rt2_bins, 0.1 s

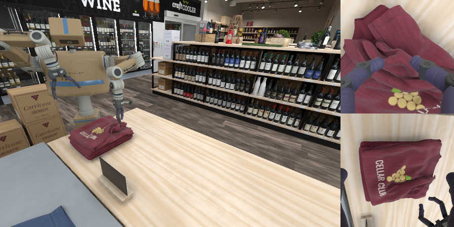R 314 -15 1142, -13 20 -97, -55 80 24, 126, tips 0 -74 146, 0 74 147. L 417 280 961, 0 0 -100, 96 -28 0, 32, tips 0 25 146, 0 -24 147. Base. Camera 1406 293 1469, -85 29 -44, 30 95 3

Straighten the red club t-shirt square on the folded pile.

0 128 128 128 128 128 128 0 128 128 128 128 128 128 126 128 128 128 130 143 190 128 128 128 128 128 128 128 128 128
